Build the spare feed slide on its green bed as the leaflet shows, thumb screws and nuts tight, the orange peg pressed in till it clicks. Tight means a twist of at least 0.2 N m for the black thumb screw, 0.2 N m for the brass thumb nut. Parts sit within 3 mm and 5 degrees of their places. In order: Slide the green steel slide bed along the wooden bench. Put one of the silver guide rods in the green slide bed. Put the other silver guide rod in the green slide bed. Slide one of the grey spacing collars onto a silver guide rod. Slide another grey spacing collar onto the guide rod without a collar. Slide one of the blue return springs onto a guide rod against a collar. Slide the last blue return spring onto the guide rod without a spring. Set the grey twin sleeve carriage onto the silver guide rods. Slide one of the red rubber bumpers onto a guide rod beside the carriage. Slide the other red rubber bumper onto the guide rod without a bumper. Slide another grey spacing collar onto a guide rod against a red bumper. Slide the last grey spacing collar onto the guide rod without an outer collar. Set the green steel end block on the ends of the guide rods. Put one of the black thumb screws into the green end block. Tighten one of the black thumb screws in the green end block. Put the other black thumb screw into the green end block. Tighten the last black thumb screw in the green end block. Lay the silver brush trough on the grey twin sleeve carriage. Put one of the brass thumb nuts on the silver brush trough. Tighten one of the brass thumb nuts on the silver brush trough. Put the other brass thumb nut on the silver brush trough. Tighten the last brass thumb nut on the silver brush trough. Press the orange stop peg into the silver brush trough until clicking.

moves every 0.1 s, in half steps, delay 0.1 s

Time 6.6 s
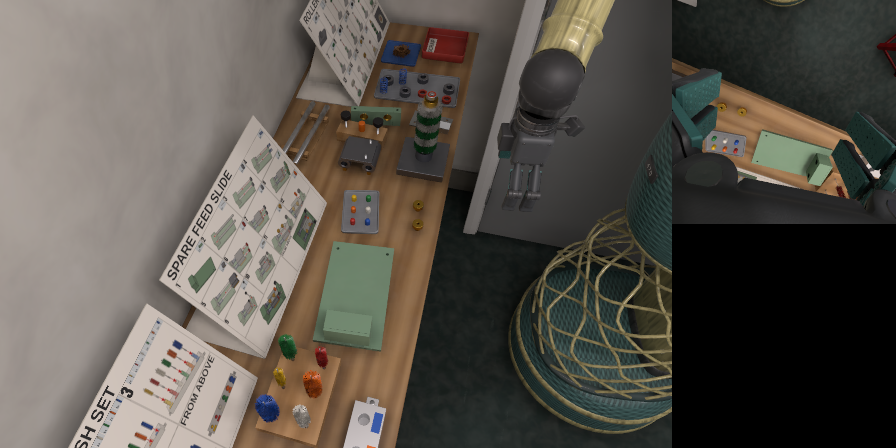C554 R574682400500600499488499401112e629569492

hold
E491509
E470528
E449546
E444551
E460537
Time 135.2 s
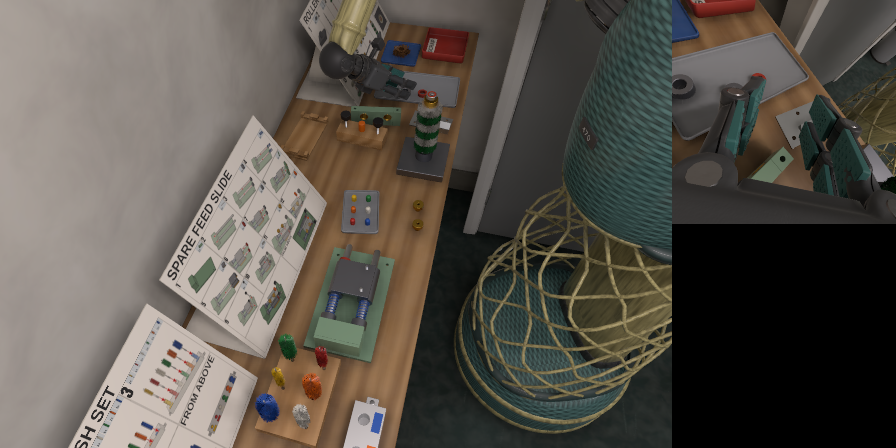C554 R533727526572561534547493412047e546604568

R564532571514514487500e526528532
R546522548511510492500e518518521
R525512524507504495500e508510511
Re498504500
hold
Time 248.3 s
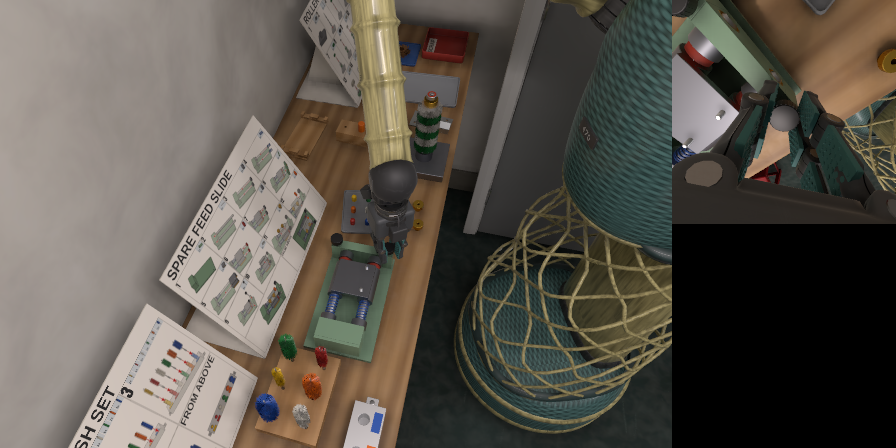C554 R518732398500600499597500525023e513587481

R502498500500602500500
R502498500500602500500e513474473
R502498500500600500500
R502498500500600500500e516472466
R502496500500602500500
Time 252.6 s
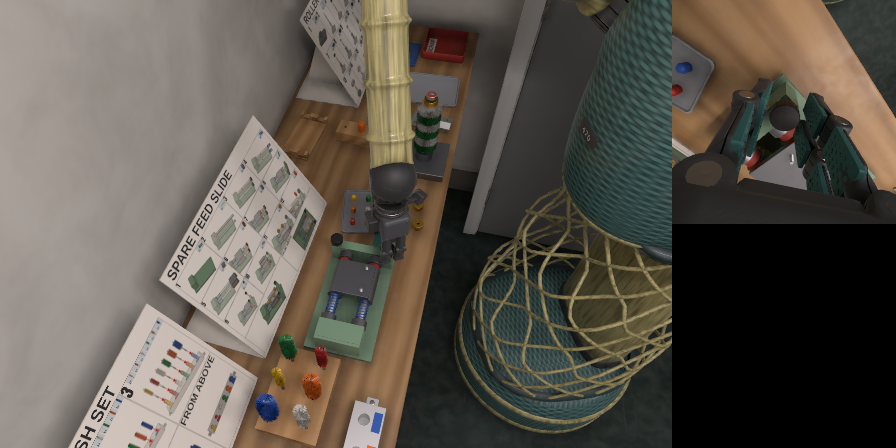C554 R518732398500600499538499407034e519576468

R502502500500396500500e483530538
R502500500500398500500
R502500500500398500500e486526533
R500500498500398500500
R500502500500398500500e488524525
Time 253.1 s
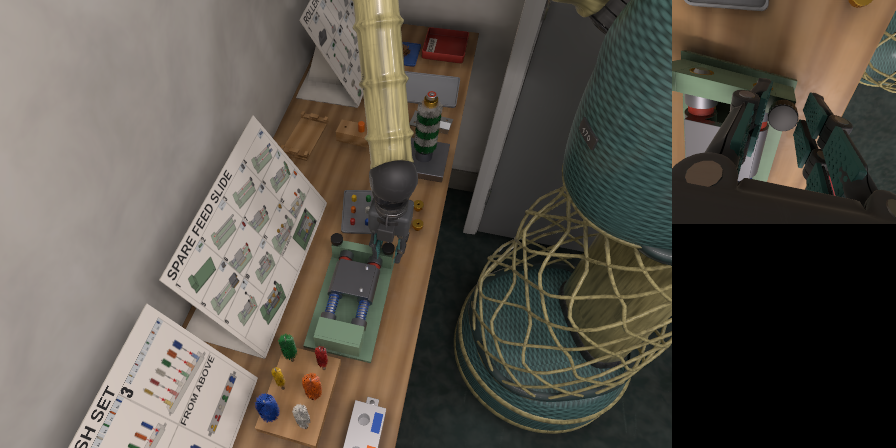C554 R518732398500600499598500482034e515585478

R500500500500396500500
R502500500500396500500e492522522
R502500500500398500500
R500500500500400500500e494518520
R500500498500400500500
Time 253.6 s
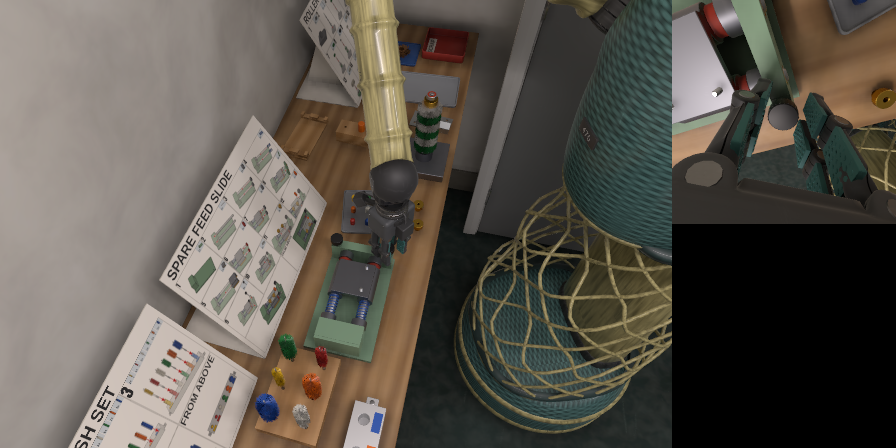C554 R518732398500600499569501572034e512591484

R502502498500402500500e493518516
R502500500500402500500
R500500500500402500500e495514517
R500500500500402500500
R500500500500402500500e496512511
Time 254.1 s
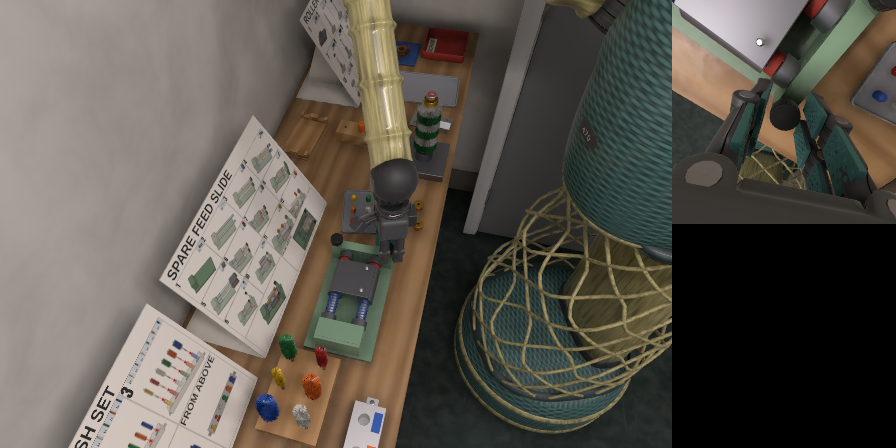C554 R518732398500600499481501598034e511595488

R500500500500402500500
R502500500500418500500e498510509
R500500498500458500500
R500500500500488500500
hold
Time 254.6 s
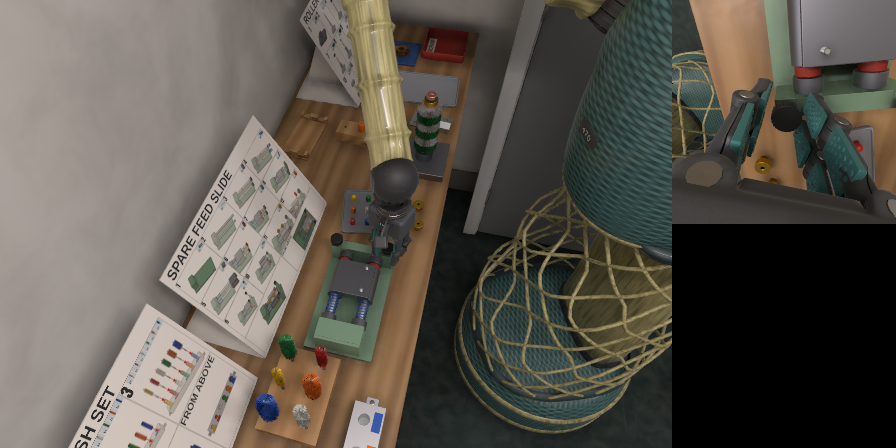C554 R518732398500600499419500558034e510598490

R500498500500502500479
hold
hold
hold
R504500497500516500500
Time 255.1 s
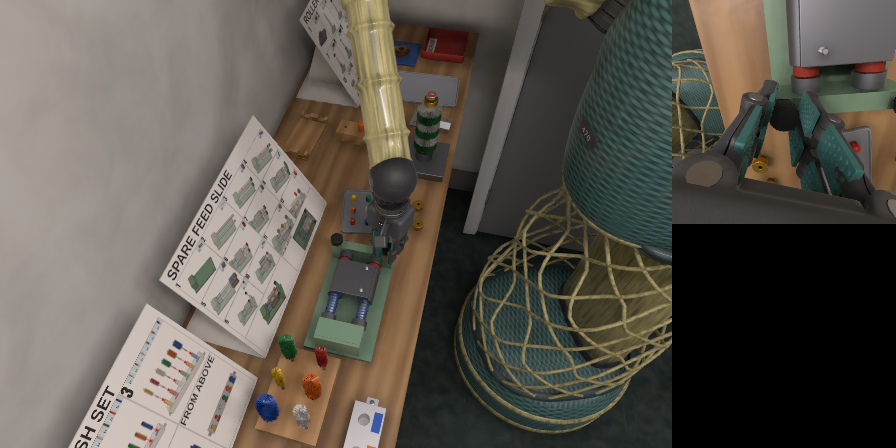C554 R518732398500600499419500558024e510598490

R504500497500556500500e501496494
R504500497500588500500
R502500498500600500500e502490491
R502500498500602500500
R502500498500602500500e504486489
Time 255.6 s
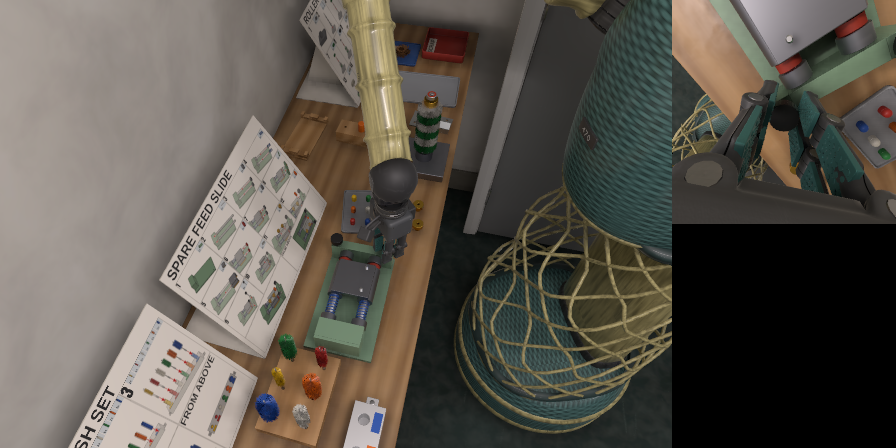C554 R518732398500600499463500593023e511596489

R502500500500602500500
R502500500500602500500e504486489
R502500500500602500500
R502500500500602500500e505484485
R502500500500600500500
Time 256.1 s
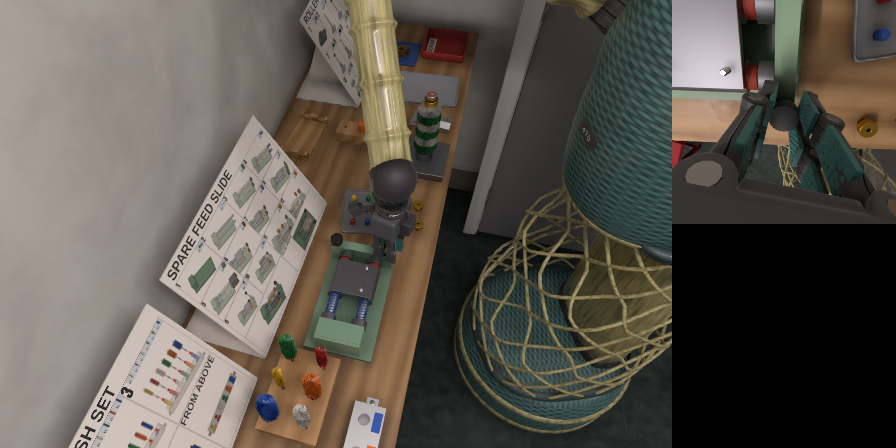C554 R518732398500600499557501582023e512591485

R502498500500600500500e507482484
R502498500500602500500
R502498500500602500500e508480480
R502498500500600500500
R502498500500600500500e512476475
